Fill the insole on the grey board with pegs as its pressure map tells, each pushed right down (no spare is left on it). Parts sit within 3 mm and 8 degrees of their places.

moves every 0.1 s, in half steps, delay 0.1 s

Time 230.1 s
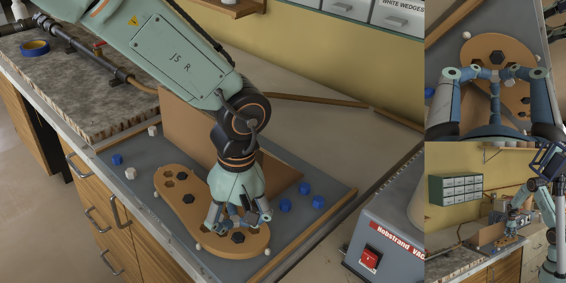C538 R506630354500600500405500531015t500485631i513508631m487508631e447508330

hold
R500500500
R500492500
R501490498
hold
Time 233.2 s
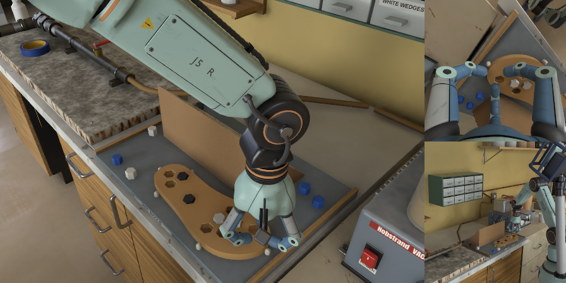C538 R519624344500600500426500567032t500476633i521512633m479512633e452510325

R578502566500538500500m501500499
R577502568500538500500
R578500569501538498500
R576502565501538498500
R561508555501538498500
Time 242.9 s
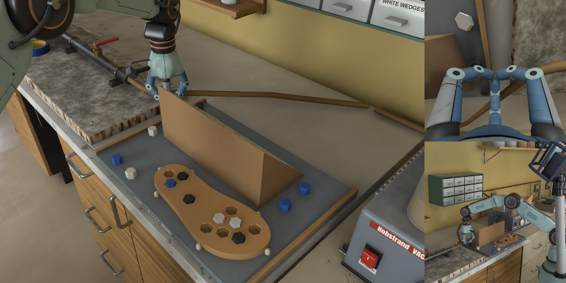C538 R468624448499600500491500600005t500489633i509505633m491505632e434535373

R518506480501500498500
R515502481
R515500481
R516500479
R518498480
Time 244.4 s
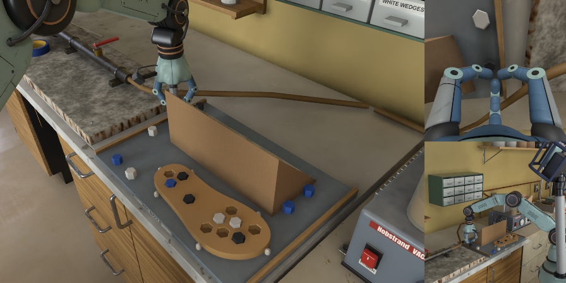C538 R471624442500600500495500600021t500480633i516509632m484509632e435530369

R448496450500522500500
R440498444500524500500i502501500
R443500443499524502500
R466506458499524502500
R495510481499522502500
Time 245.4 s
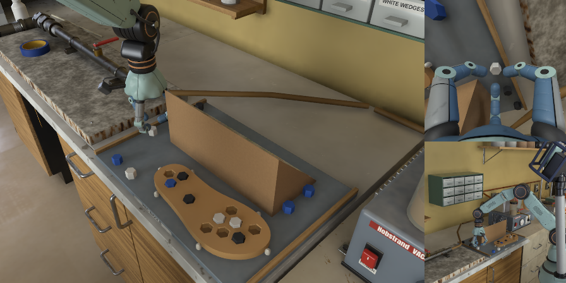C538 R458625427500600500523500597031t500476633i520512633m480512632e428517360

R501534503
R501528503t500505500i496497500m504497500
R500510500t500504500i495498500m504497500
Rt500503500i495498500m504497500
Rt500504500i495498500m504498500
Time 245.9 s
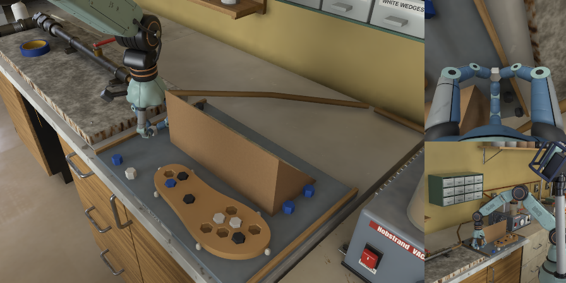C538 R458630427500600500523500597017t500484633i514508633m485508633e429519362

Rt500500499i499499499m501500499
R500502500t500502497i496497496m504498496
Rm505498496
Rt500503498i496497497m504497498
R500500500i495498498m504497498
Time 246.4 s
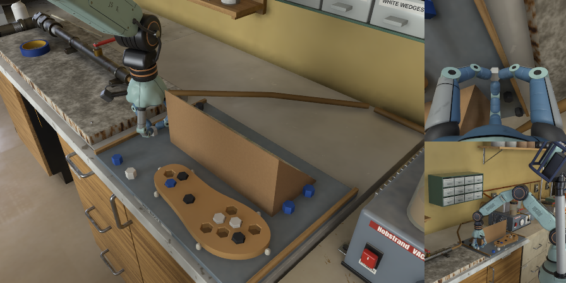C538 R458630427500600500523500597015t500484632i513507632m487508631e429519362

R500486500t500504499i495497498m505497498
R500470500t500505498i494497497m506496497
R497460498500504500500i493496496m507496496
R494460494500510500500t500506497i493496495m507495495
R478472481500518500500t500506496i492495494m508495494
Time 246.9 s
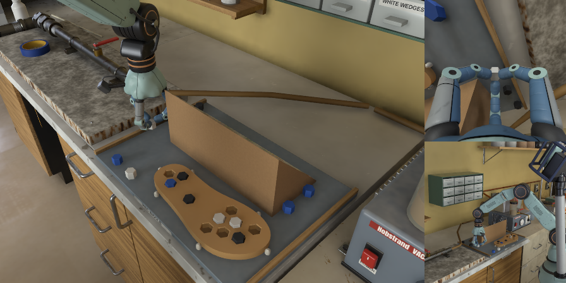C538 R457623427500600500526500596014t500485632i513507632m487508632e427515359

R461488467500524500500t500507496i491495494m509494494
R447496452500524500500
R447498439500524500500t500508495i490494493m510493493
R491498431500526500500
R544500426497526501500
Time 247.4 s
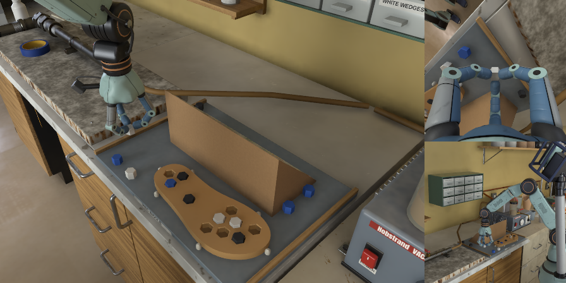C538 R448621413500600501548499588014t500485633i513507633m487508632e422506348

R569500426497526501500
R572500428500524500500
R570500427500524500500
R565500429498524499500
R555500442498526499500
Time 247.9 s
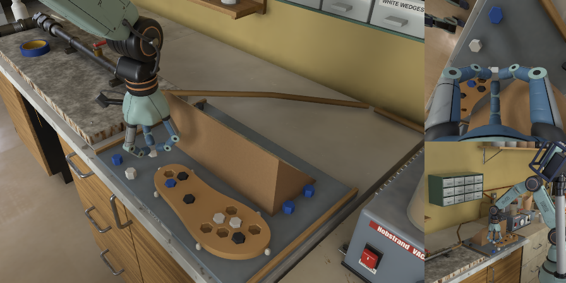C538 R467621392500600500567500574014t500485633i513507633m487508632e427503339

R539500460498524499500
R521500479498514499500
hold
R500500500
hold
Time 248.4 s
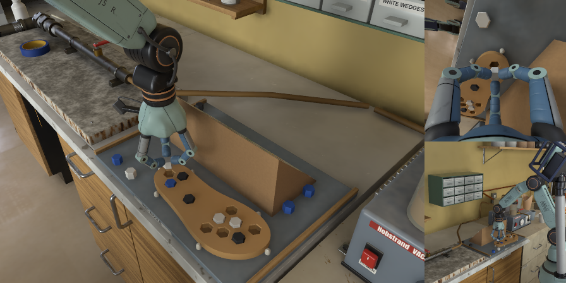C538 R472621387500600500575500566014t500485633i513507633m487508632e428502337

R500502500
R500516500
R500530500
R499532502
R499528502
R500526500
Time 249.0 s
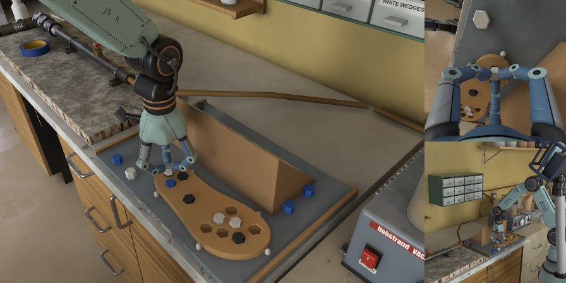C538 R472627387500600500575500566014t500485633i512507632m487508632e431505340

R500528500
R500524500
hold
hold
R500502500
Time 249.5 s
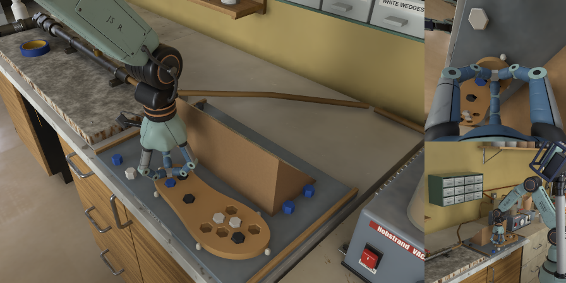C538 R472629387501600500575499566014t500484632i513507632m486507631e432505341

R500492500
R500490500
hold
Ri490494492m511494492
hold
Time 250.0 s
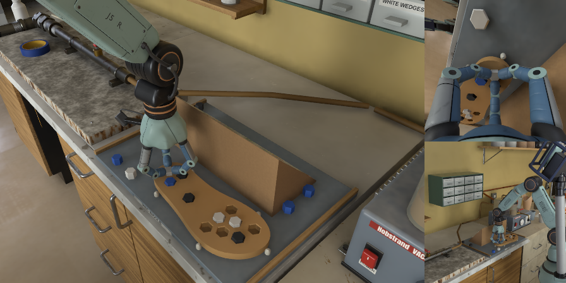C538 R472628387500600500575500566014t500484633i513507632m487507632e431505340

R500500500t500506496i492496494m508496494
R500504500t500502498i497498498m503498498
Rt500499500i501500500m499500500
R498498499t500497500i502501500m498501500
R494490499
R486494501i502502500
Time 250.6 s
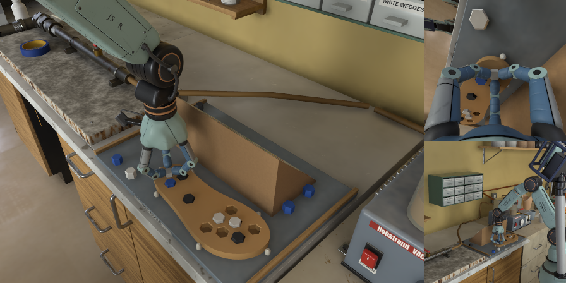C538 R472628387500600500575500566017t500482633i514507632m486508632e431505340

R479500504m499501500
R485508506t500501500i501501500
R494512503
R500516500
R500518500m499501502
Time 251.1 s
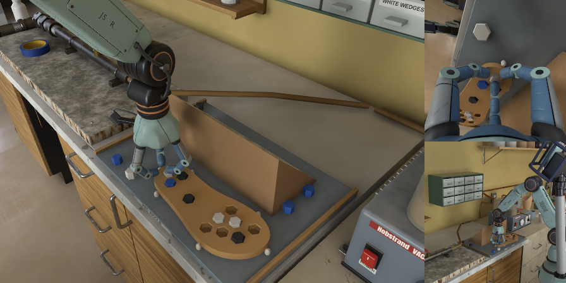C538 R469628388500600500575500566019t500482633i515509632m485508630e430505341

R500516500m498502504
Rm497503506
Rm496503507
Rm495504507
Rt500496500i503502500m491507508
R496490503501496503500t500494500i505503500m487509508
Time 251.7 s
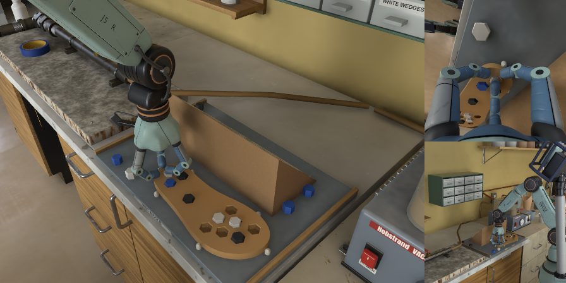C538 R469629388501600500575500566017t500482633i515509632m488507628e430505341

R494468506501492503500m486510509
R485468519500486500500m488507505
R472482535500480500500m500499498
R455494553500478500500m505496496
R443500569500478500500
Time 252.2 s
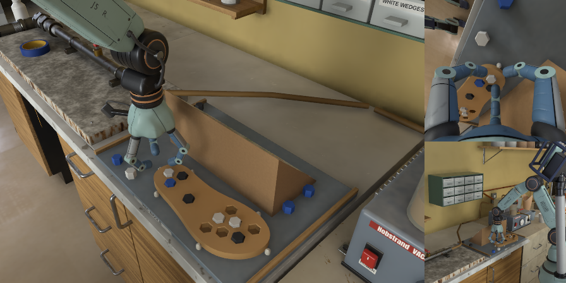C538 R464624393500600500566500575034t500476633i520512633m475515635e426504341

R435500576500478500500
R435500576501478503500
R436500574501478503500
R438500575502478501500
R478502568500486500500
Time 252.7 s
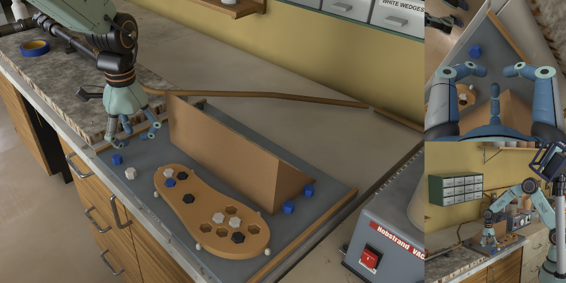C538 R446624414500600499549500587031t500476633i520512633m479512633e421508352

R530502560
R565502557502500501500
R580500554
R584500554
R583502553
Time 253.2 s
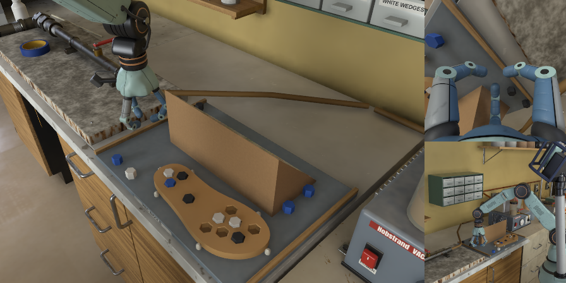C538 R458624430500600499545501589031t500476633i520512633m479512633e429520363

R570506543
R552510534
R529508518
R510504506
hold
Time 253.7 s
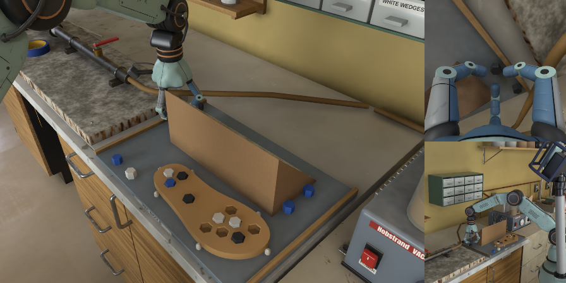C538 R472625440500600500545501589031t500476633i520512633m479512633e436530368

hold
R497518501500496500500t500503500i497498500m504498500
R497534501500492500500t500504500i496497500m505497500
R499528502500494500500t500504500i496498500
R500510500t500504500i496498500m505497500
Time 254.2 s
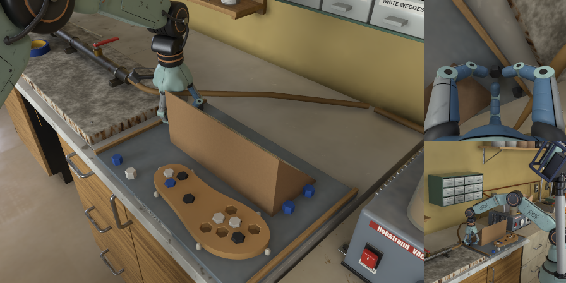C538 R472630440500600500542500591024t500479633i517510633m483510633e436532370

Rt500504500i496498500m505497500
Rt500504500i496497500m505497500
Rt500504500i496497500m503498499
Rt500501498i497499498m503498497
R500502500t500504496i493497495m507496494
Rt500505495i492495493m509495493
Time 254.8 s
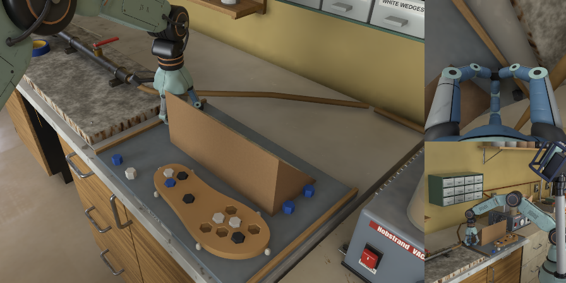C538 R472630440500600500542500591014t500483632i513508632m488507632e436531370

R500500500t500503498i495497496m506497496
R500486500t500504498i494496496
R500470500m507496495
R498462499500502500500t500505497i493496495m508496495
R491460495500504500500t500506496i492495494m508495494
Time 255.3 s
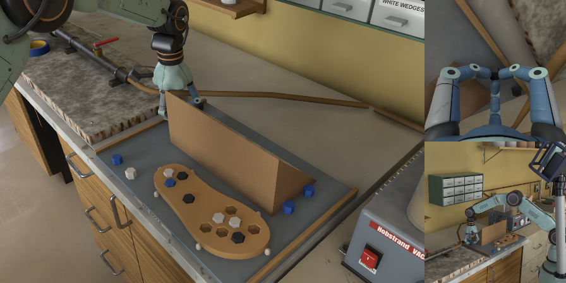C538 R472625440500600500542500591014t500483632i513507632m488507632e435529368

R474470485500506500500
R454486472500508500500t500507496i491495494m509495494
R434494459500510500500
R418498450500510500500
R411500446500510500500i491494493
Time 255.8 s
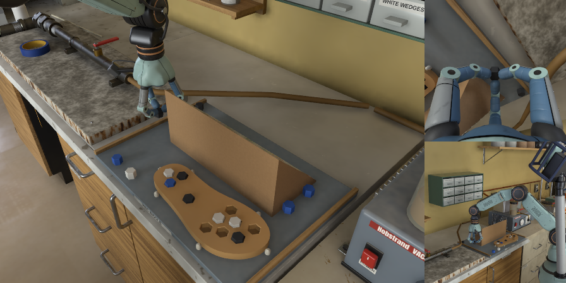C538 R457621431500600500549499587014t500484632i513508632m488507632e427517360

R420500442499510502500
R469498432499508502500
R519498421499508502500
R549500415499510502500
R559500411497510501500
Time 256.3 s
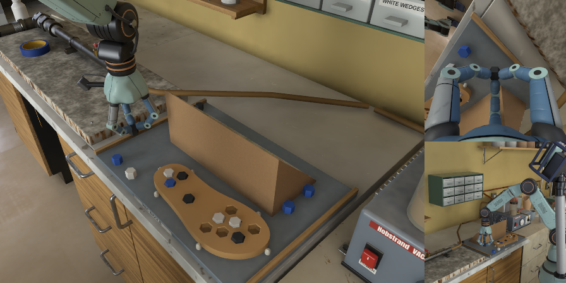C538 R453621411500600501557500582014t500483632i513508632m488507632e424506348

R559500411498510499500
R556500412500510500500
R556500412500510500500
R558500413498510499500
R558500413498508499500
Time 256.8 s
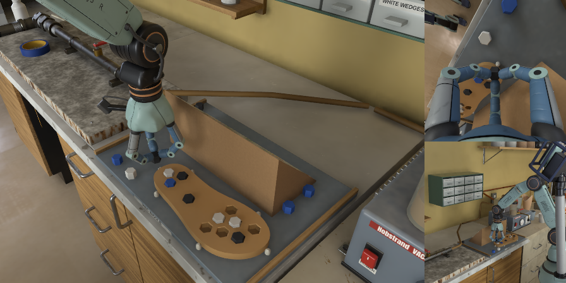C538 R469621387500600501565500576014t500483632i513508632m488507632e427501336

R558500413498508499500
R558498413498510499500
R558500413498510499500
R558500413498510499500
R556500417498510499500
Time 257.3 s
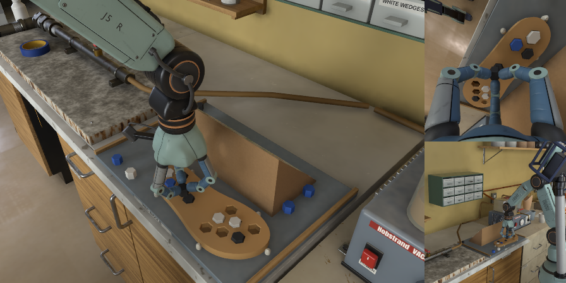C538 R485621362500600501571500570014t500483632i513508632m488507632e431500328

R545500431498510499500
R532500451498508499500
R516500475
R504500493498502499500
hold
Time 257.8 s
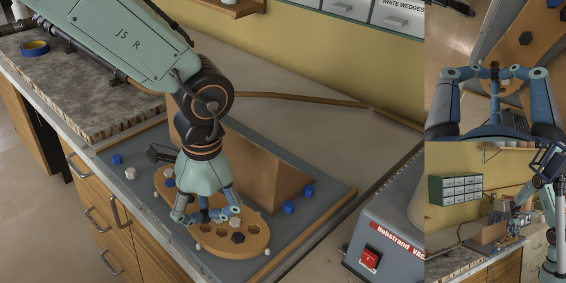C538 R492621351500600500575500566014t500483632i513508632m488507632e433500325

Ri491493492m509494494
R500504500
R501518503
R500532504
R501534503
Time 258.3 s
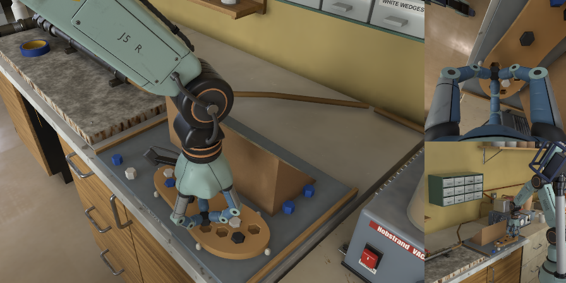C538 R492624352500600500575500566014t500483632i513507632m488507632e436501326

R500528500
R500526500
R500526500
R500516500
hold
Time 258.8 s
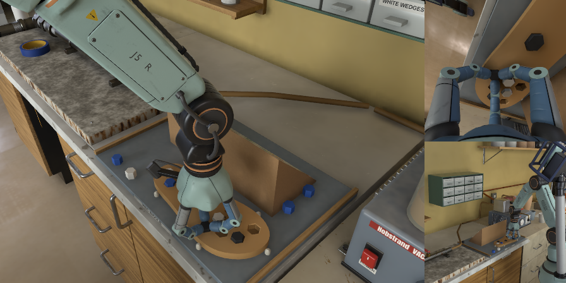C538 R493630352501600500575500566015t500483632i513507631m488507632e439503328

hold
R500500500
R498492499
R500490500
hold
hold
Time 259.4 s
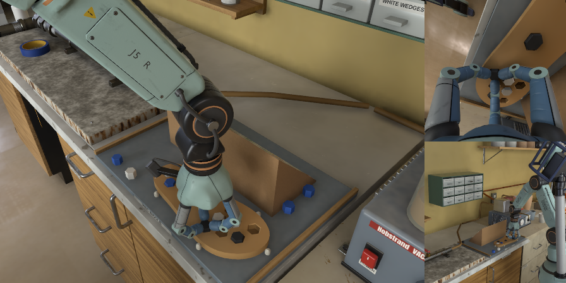C538 R492628352500600500575500566014t500483632i513507631m488506632e438503328

hold
R500484500
R500470500
R498470503
R495478509
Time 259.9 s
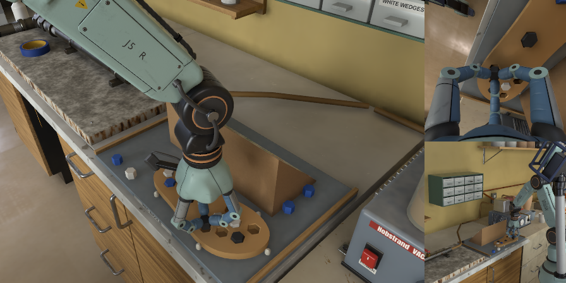C538 R492624352500600500575500566014t500483632i513507631m488506632e435501326

R486488524
R477496545
R463500566
R454500582
R451500587
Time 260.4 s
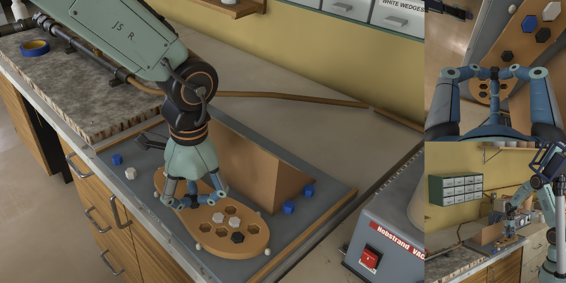C538 R485622366501600500575500566014t500483632i513507631m488506632e432501330

R451500587t500508495i491493494
R453500588
R451502587
R451502587
R452500586t500507495i493494494m507495495
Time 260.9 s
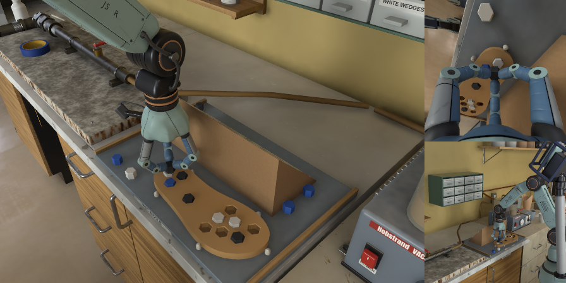C538 R471622390501600499575500566014t500483632i513507632m488506632e429503339

R462506568t500506496i494495495m506496496
R474514552m505496496
R486526524i495495496
R496536507
R500532500
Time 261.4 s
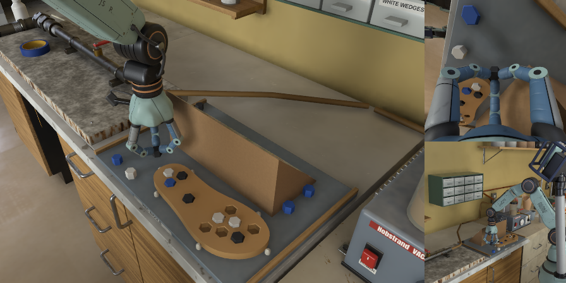C538 R465628402500600499575500566014t500483632i513507632m488506632e429508347

R501520498
R501510498
hold
Ri494494495m506495496
R500502500t500507495i493494494m507495495
Rt500506496i494495495m506496496
R500500500t500502499i498498499m502499499
R500498500t500499500i501501500m499501500
R500492500t500497500i503502500m497502500
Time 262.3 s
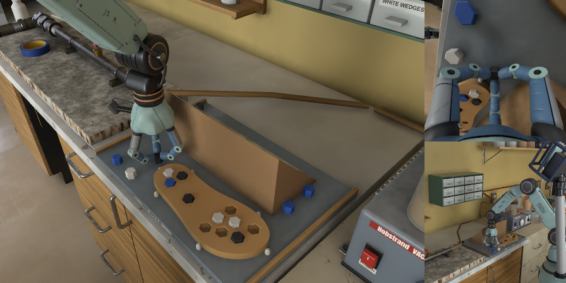C538 R465630401500600500575500566015t500483632i513507632m488506632e430509348

R500482500t500494500i505503500m495503500
R500462500500496500500t500485501i514508501m485509501
R498448503500490500500t500483508i519512512m480512512
R491460509500486500500t500478514i522513514m477514514
R481482514500482500500i516510511
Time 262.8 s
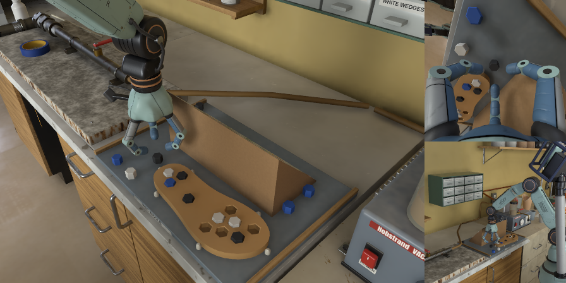C538 R464621402500600500571500571060t500462641i533519642m467519643e427505344

R471492523500480500500
R467494527499480502500
R464494528499480502500
R464494528500478500500t500498500
R471496523500480500500
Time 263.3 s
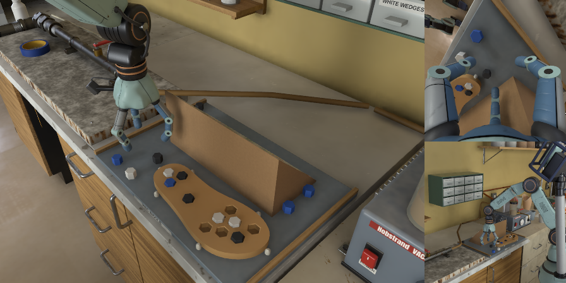C538 R455619409500600500556500583079t500453647i541524647m459524647e424505346

R479498518500482500500t500499500
R488498509502488501500
hold
hold
hold
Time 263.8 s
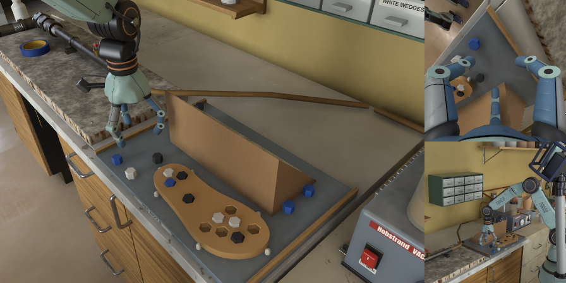C538 R452618411500600500548500588079t500452647i541524647m459524647e423505347

Rt500510500i509505500m507496500
Rt500509501i508504500m505497501
Rt500509501i509505500m505497501
Rt500509500i509505499m505497500
Rt500509499i508505499m506496500
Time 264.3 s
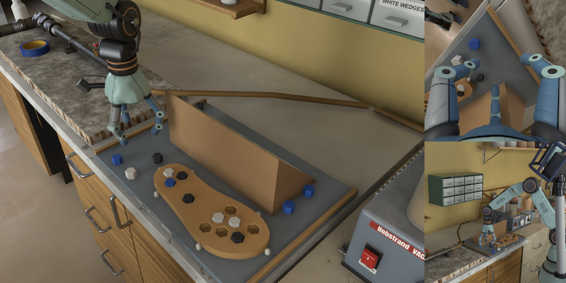C538 R452618411500600500548500588075t500464648i552530647m465520647e423505347

Rt500510499i509505499m506496500
Ri508505498m506497500
Ri508505498m506497500
Rt500501500i508505497m506497499
Ri508505497m505497499
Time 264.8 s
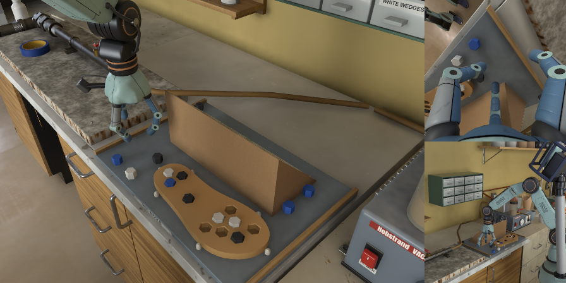C538 R452618411500600500548500588071t500474647i564537644m474515647e423505347

Ri507504498
hold
R501500503i504502499
R499496513i503502499
R495492529i503502499
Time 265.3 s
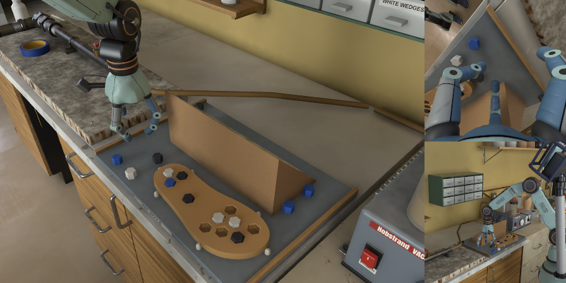C538 R452618413500600500548500588075t500474647i572542642m477513646e423506348

R491494552i503502499
R494500572
R519502577i503501499
R548500570i502501500
R567500565i502501500
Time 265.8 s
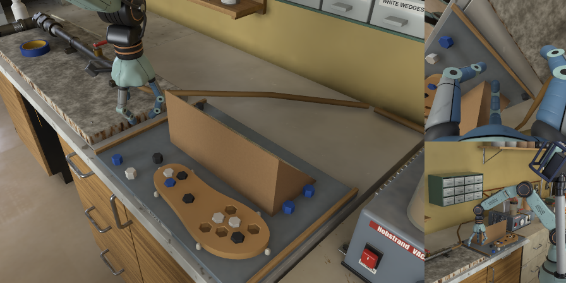C538 R455617430500600500548500588078t500474647i576544641m477513646e426515359

R572502563i502501500
R572502563i503502499
R572500563i503502499
R572500563501500498500i503502498
R572500561i503502498
